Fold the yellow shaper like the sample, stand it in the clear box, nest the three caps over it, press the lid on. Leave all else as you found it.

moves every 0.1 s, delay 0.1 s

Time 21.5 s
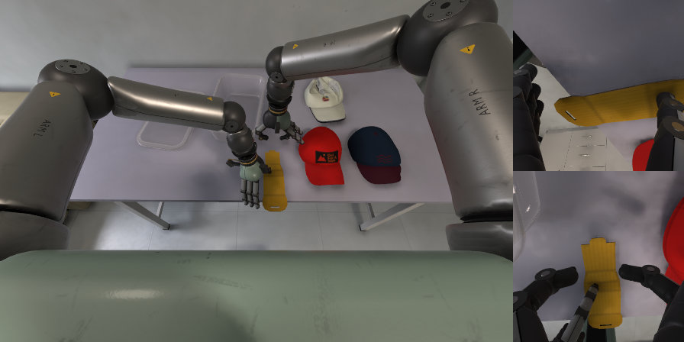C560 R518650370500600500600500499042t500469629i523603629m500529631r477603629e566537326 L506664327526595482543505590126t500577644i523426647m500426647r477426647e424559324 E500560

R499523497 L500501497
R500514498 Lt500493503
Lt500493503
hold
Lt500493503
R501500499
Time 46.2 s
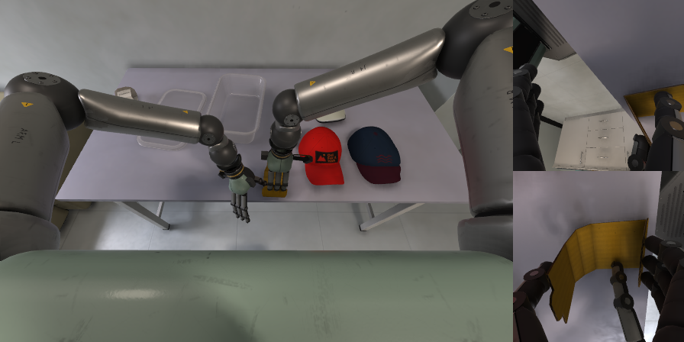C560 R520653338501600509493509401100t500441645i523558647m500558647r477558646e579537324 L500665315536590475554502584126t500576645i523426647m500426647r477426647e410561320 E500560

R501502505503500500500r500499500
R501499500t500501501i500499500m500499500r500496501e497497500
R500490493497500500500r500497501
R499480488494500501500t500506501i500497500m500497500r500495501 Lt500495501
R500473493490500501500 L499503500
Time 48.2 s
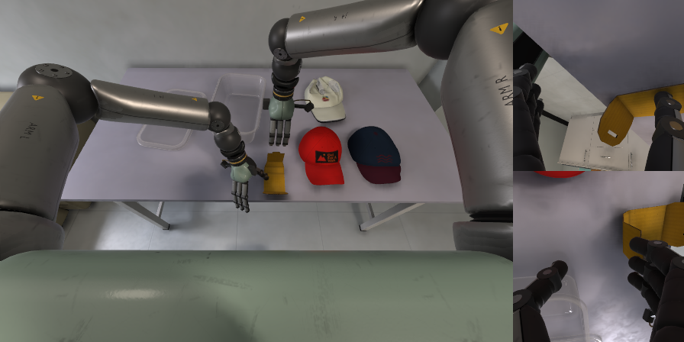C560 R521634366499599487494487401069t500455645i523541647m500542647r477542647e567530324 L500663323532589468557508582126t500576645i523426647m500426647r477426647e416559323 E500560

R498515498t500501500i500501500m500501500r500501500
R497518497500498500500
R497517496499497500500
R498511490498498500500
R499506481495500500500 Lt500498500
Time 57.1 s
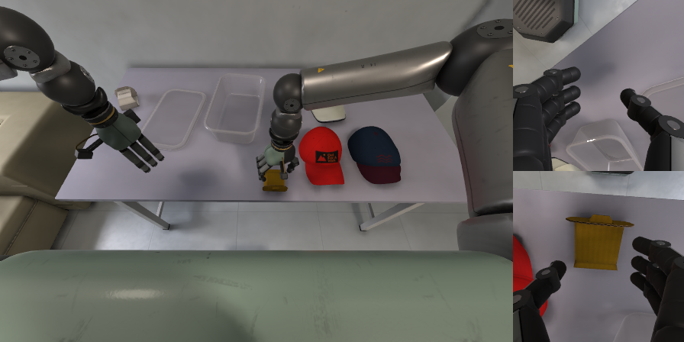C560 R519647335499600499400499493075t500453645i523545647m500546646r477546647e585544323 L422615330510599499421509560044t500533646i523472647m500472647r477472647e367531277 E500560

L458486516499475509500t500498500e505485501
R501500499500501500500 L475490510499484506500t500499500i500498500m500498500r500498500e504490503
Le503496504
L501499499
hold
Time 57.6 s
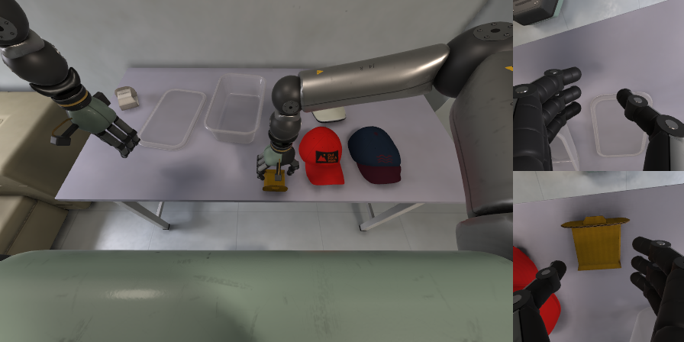C560 R519647335500600500400500504075t500453645i523545647m500546646r477546647e585545323 L407611335500600500406500534040t500530645i523472647m500472647r477472647e367526275 E500560

R501499499
L501499499
hold
L502499500
hold
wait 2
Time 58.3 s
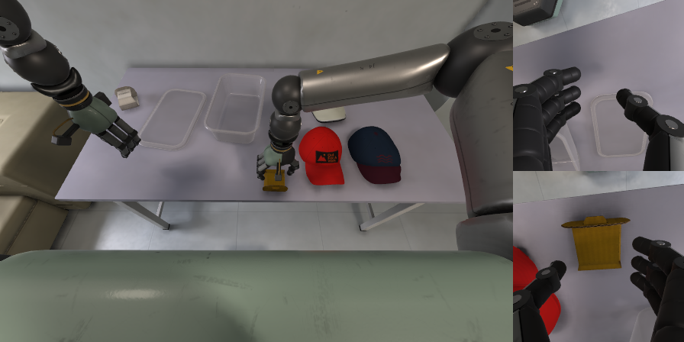C560 R519647335500600500400500504075t500453645i523545647m500546646r477546647e585545323 L407611336500600500406500534041t500530645i523472647m500472647r477472647e368526276 E500560

R501508498t500501500i500499500m500499500r500499500
R501518497
R501521497
R501519498
R501517498
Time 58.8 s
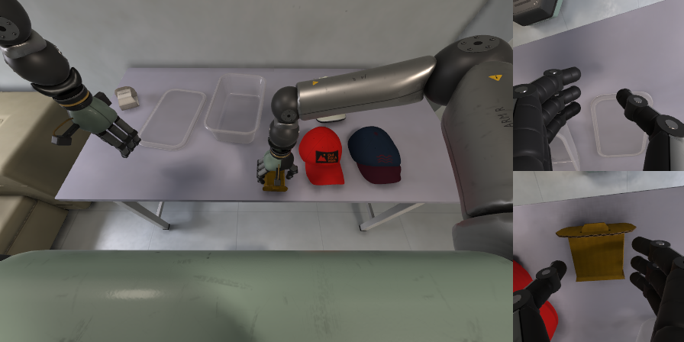C560 R519655334500600500400500504074t500453645i523545647m500545646r477545647e584549324 L407611336500600500406500534041t500530645i523472647m500472647r477472647e368526276 E500560

R501514498
R500508499
hold
R501499499
Rt500501500i500498500m500498500r500498500
Rt500505500i500495500m500495500r500495500
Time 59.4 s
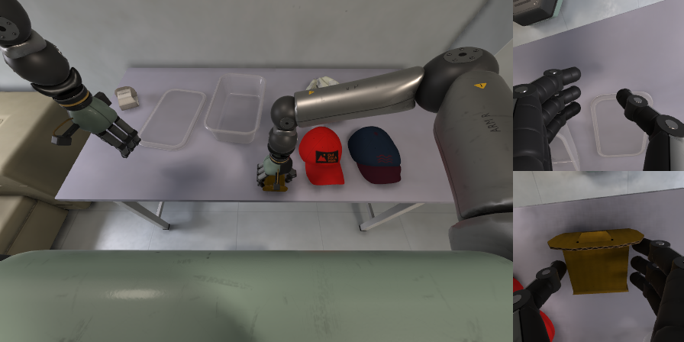C560 R519660334500600500400500504074t500453645i523545647m500545647r477545647e583554324 L407611336500600500406500534041t500530645i523472647m500472647r477472647e368526276 E500560

Rt500508500i500491500m500491500r500492500
Rt500511500i500489500m500489500r500489500
Rt500511500i500488500m500488500r500488500
Rt500512500i500488500m500488500r500488500
Rt500512500i500489500m500489500r500489500
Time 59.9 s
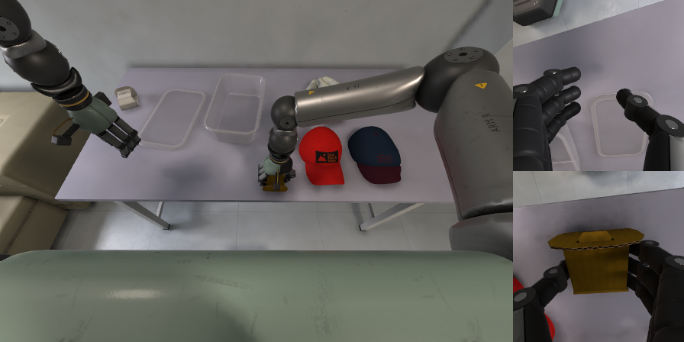C560 R519660334500600500400500504047t500466645i523530647m500530647r477531647e584553324 L407611336500600500406500534041t500530645i523472647m500472647r477472647e368526276 E500560

Rt500505500i500495500m500495500r500495500
Ri500496500m500496500r500496500
Rt500503499i500499500m500499500r500500499
Rt500505498i500498499r500499499
Rt500507498i500497499m500498499r500499499
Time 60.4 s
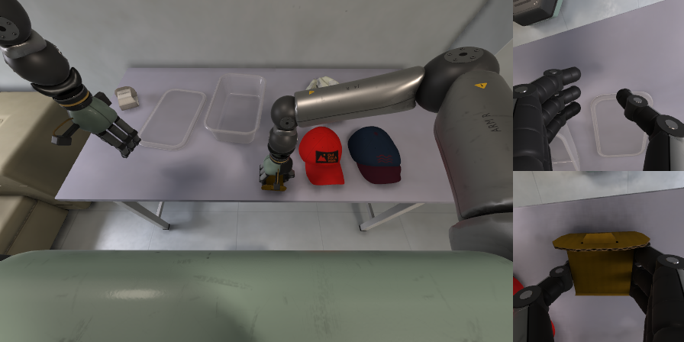C560 R519660334500600500400500504037t500470645i523526647m500525647r477525646e584553324 L407611336500600500406500534041t500530645i523472647m500472647r477472647e368526276 E500560

Rr500498500
Rt500504499m500497499
hold
R501498499
R501489499e499490501
R500477500
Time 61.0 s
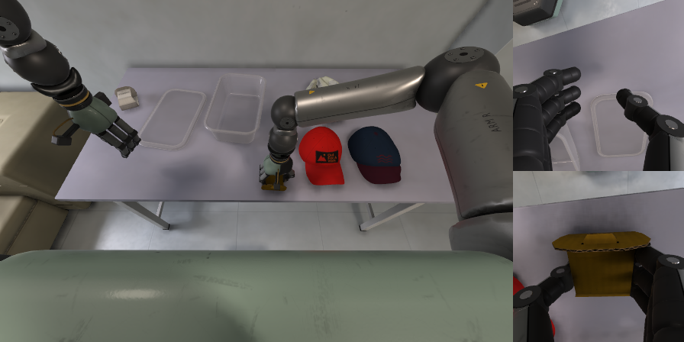C560 R519659334500600500400500504035t500472644i523525646m500525646r477525646e584553324 L407611336500600500406500534041t500530645i523472647m500472647r477472647e368526276 E500560

R498465501
R496458503e496469499 L501499498
R495453505e493458497
R493452507e490456495
R490458510e486462495
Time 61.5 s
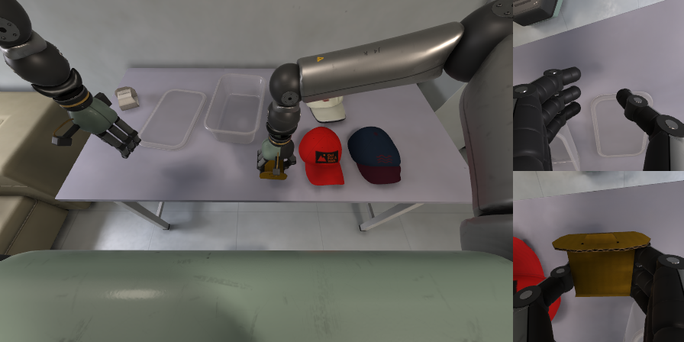C560 R516635336500600500400500504035t500472644i523525646m500525646r477525646e582533322 L407611335500600500406500534041t500530645i523472647m500472647r477472647e368526276 E500560

R484464516500501499500e481473498
R477476524500502499500e471487502
R470485531500503500500e463495504
R464491536500503501500
R462494538500503500500
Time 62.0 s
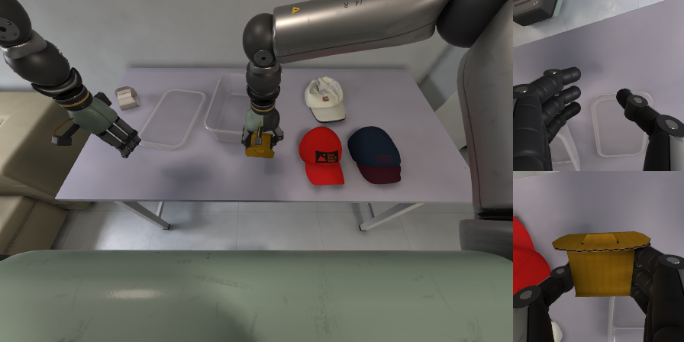C560 R504623349500600500400500507035t500472644i523525646m500525646r477525646e570525323 L407611336500600500406500534041t500530645i523472647m500472647r477472647e368526276 E500560

R462496538500504500500
R463496536501504500500
R473497527
R484497517501501501500
R494498508501501501500
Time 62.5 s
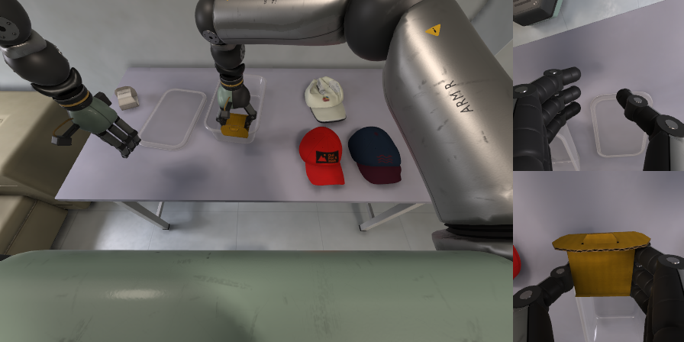C560 R486622367501600499401501512035t500472644i523525646m500525646r477525646e543529322 L407611335500600500406500534041t500530645i523472647m500472647r477472647e368526276 E500560

hold
hold
hold
hold
B505500500
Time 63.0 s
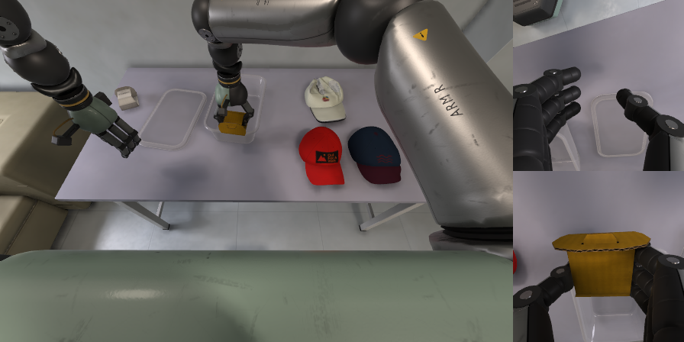C560 R484622369500600500401500513035t500472644i523525646m500525646r477525646e539530322 L407611336500600500406500534041t500530645i523472647m500472647r477472647e368526276 E500560

B514501500
B525501500
B534501500
B541501500
B545501500
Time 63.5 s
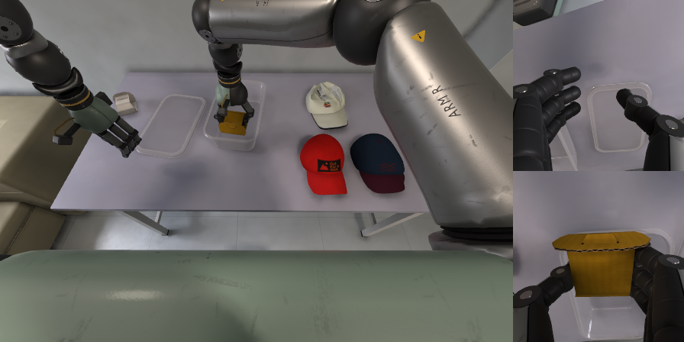C560 R484622370500600500401500513035t500472644i523525646m500525646r477525646e539530320 L407611336500600500406500534041t500530645i523472647m500472647r477472647e368526275 E500560

B550501500
B550502500
B550502500
B547501500
B542501500
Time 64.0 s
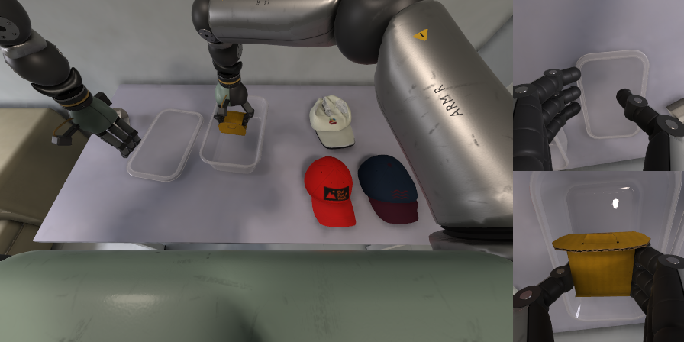C560 R484622369500600500401500513035t500472644i523525646m500525646r477525646e540530319 L407611335500600500406500534041t500530645i523472647m500472647r477472647e368526273 E500560

B536501500
B528501500
B518500500
B508500500
hold
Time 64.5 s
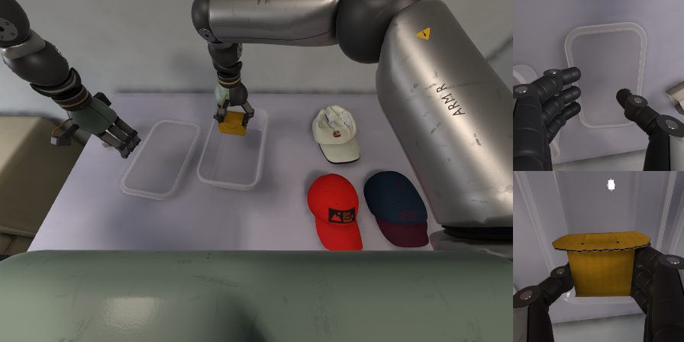C560 R484622368500600500401500513035t500472644i523525646m500525646r477525646e540529320 L407611335500600499406500534041t500530645i523472647m500472647r477472647e368526274 E500560

hold
hold
hold
hold
hold
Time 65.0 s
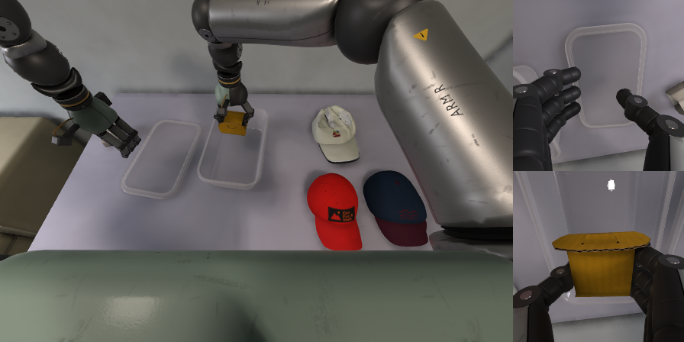C560 R484622369500600500401500513035t500472644i523525646m500525646r477525646e540530322 L407611336500600500406500534041t500530645i523472647m500472647r477472647e368526276 E500560

hold
hold
R500518498
R499538499
R499545500
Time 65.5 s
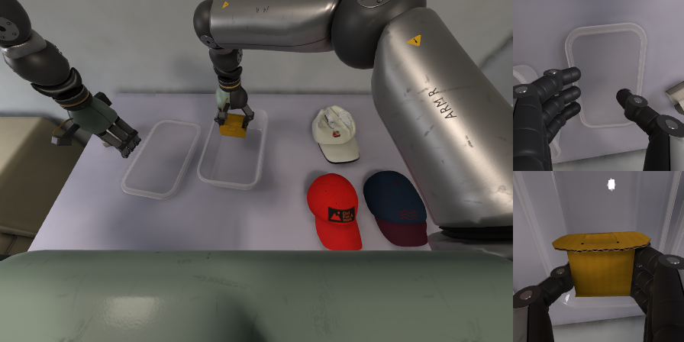C560 R484628369500600500401500513035t500472644i523525646m500525646r477525646e539532322 L407611336500600500406500534041t500530645i523472647m500472647r477472647e368526276 E500560

R500541500
R500539499
R500535498
R501532498
R501529499
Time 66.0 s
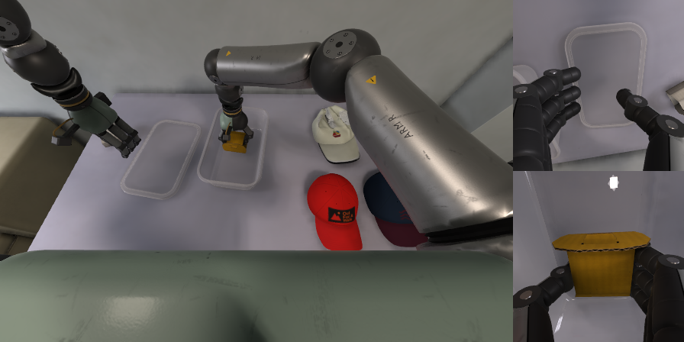C560 R484650369500600500401500513035t500472644i523525646m500525646r477525646e536547323 L407611335500600500406500534041t500530645i523472647m500472647r477472647e368526276 E500560

R501523499
R501517499t500503500m500498500
R501508499t500501500i500499500m500499500r500499500
Rt500499500i500501500m500501500r500501500
hold
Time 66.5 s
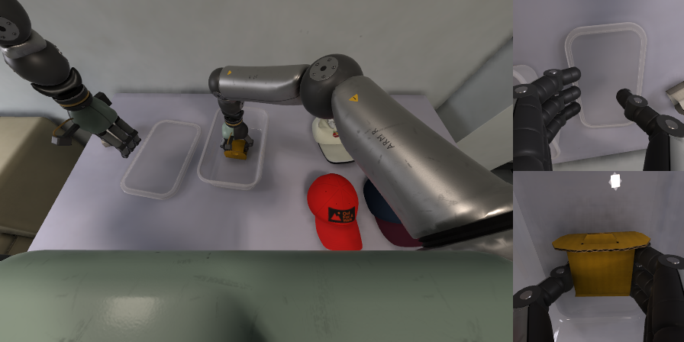C560 R484660369500600500401500513036t500471645i523525646m500525646r477525646e533555322 L407611335500600500406500534041t500530645i523472647m500472647r477472647e368526276 E500560

Rt500499500i500501500m500501500r500502500
Rt500499500i500501500m500501500
Rt500497500i500503500m500503500r500503500
Rt500492500i500508500m500508500r500508500
Rt500490500i500511500m500511500r500511500
Rt500488500i500512500m500513500r500512500
Rt500488500i500512500m500513500r500512500
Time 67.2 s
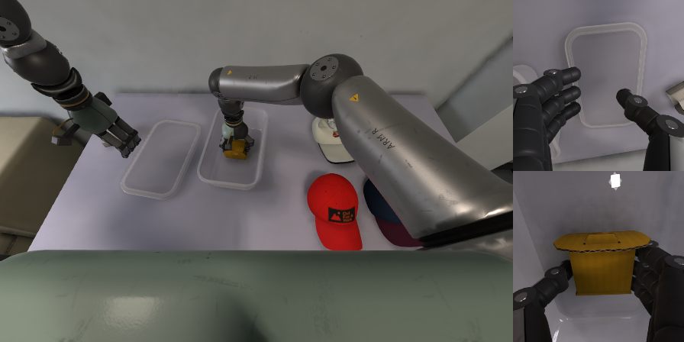C560 R484659369500600500401500513053t500463645i523535647m500534646r477535647e533555322 L407611335500600500406500534041t500530645i523472647m500472647r477472647e368526276 E500560

Rt500490500i500510500m500510500r500510500
Rt500494500
hold
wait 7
R502499498
hold
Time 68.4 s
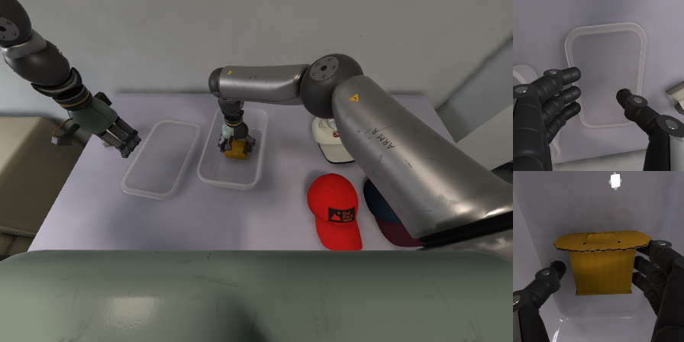C560 R484659369500600500401500513076t500453645i523546647m500546646r477546647e533555322 L407611335500600500406500534041t500530645i523472647m500472647r477472647e368526276 E500560

hold
hold
R501482499e500487500
R502465498t500502500i500498500m500498500r500498500
R506452497t500505500i500495500m500495500r500495500
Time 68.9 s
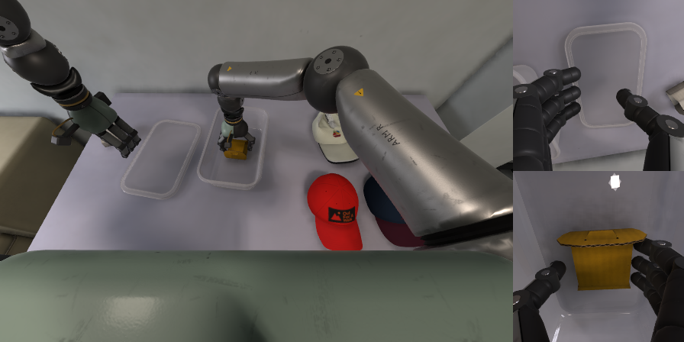C560 R484654369500600500401500513075t500453645i523546647m500546646r477546647e534552322 L407610335500600500406500534041t500530645i523472647m500472647r477472647e368526275 E500560

R509447495
R512444495t500505500i500495500m500495500r500495500
R515446493t500505500i500495500m500496500r500495500
R524456489500499500500t500503500i500498500m500498500r500498500e531469499
R535469485501498501500t500501500i500499500r500499500e544473499
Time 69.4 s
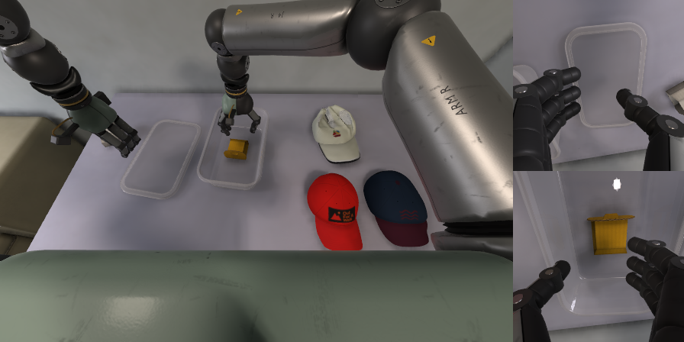C560 R489626366500600501401500513063t500459645i523540647m500540646r477539647e545533324 L407610335500600500406500534041t500530645i523472647m500472647r477472647e368526276 E500560

R547485482502498502500t500501500i500499500m500499500r500499500e557482498
R555494479503498502500t500505500i500497500m500497500r500497500
R558498477503497502500t500501500i500499500m500499500r500499500
R558500476503496501500
R557500476503497501500
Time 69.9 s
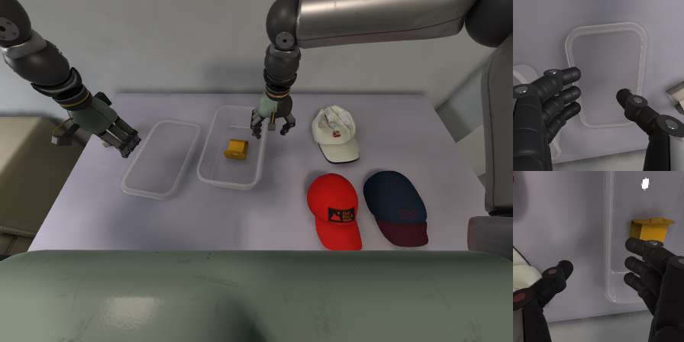C560 R519620355496600507400495507059t500461645i523538647m500538646r477538647e585524319 L407611335500600500406500534041t500530645i523472647m500472647r477472647e367526276 E500560

R558500476503497502500e561499474
R559500476503497502500
R559500476502497501500
R559500477502497501500
R558500477503497502500e552512453
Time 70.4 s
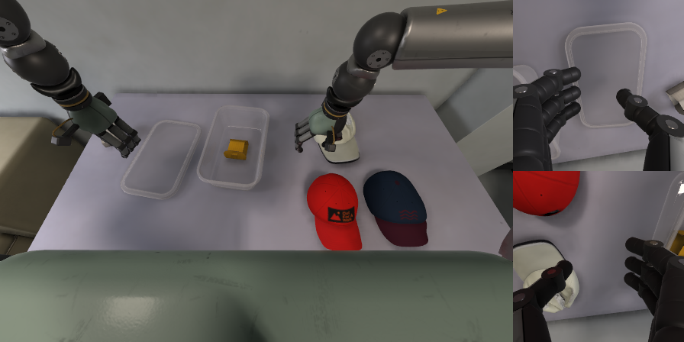C560 R548620344493599512400492502060t500461645i523538647m500538646r477538647e612525305 L407611336500600500406500534041t500530645i523472647m500472647r477472647e367526276 E500560

R559500476503497502500e550515446
R558499477503497502500e544518442
R559500477503497501500
R558500476503497501500
R558500476503498501500
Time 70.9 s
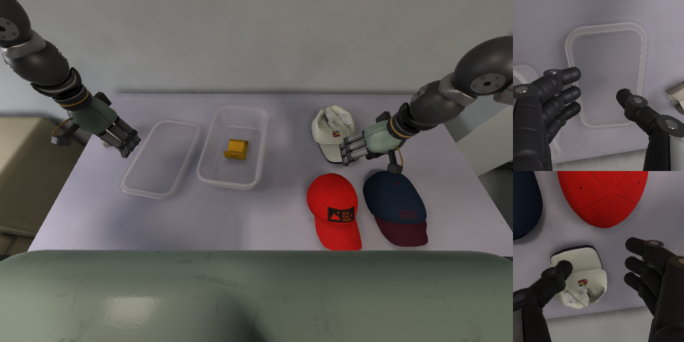C560 R580620332488598518401489495060t500460645i523538647m500538646r477538647e639535274 L407611336500600500406500534041t500530645i523472647m500472647r477472647e367526276 E500560

R557500477503498501500
R556503478503497501500
R555507478503497502500
R552516479e499517455
R546524482e498501467
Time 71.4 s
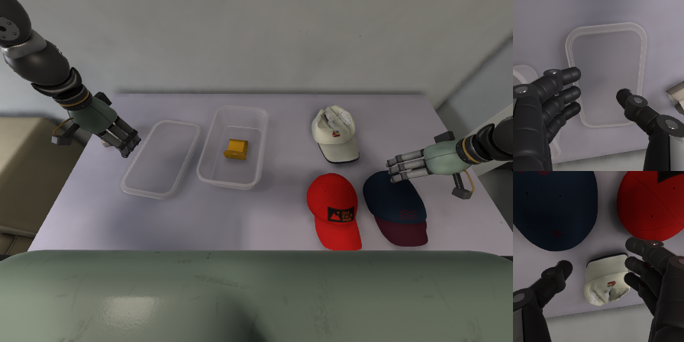C560 R610623320482596523402485489060t500460645i523538647m500538646r477538647e647557238 L407610336500600500406500534041t500530645i523472647m500472647r477472647e367526276 E500560

R535522486e498495478
R521514492e499495489
R509505497
hold
hold
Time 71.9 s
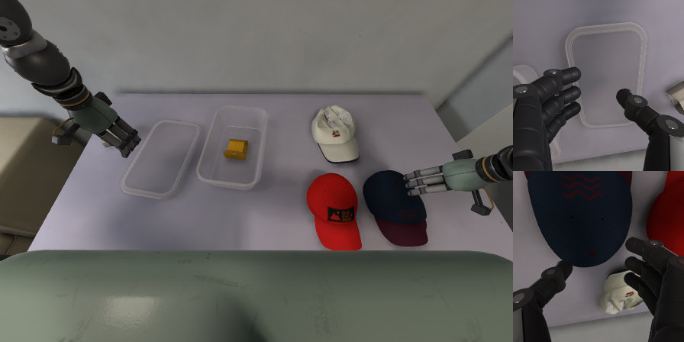C560 R624631315483596522402485490060t500460645i523538647m500538646r477538647e646556227 L407611336500600500406500534041t500530645i523472647m500472647r477472647e367526277 E500560

hold
hold
hold
R498500499
R497500500
hold
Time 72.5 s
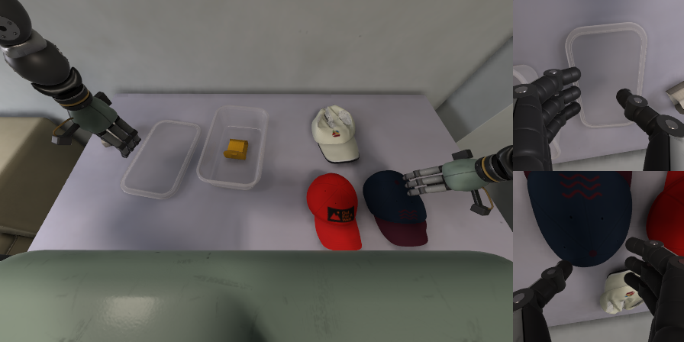C560 R624631315484596523402486490060t500460645i523538647m500538646r477538647e646556227 L407610336500600500406500534041t500530645i523472647m500472647r477472647e367526276 E500560

hold
hold
R501513497494500495500
R501528497488501491500
R501535498486502490500
R501535499488502491500
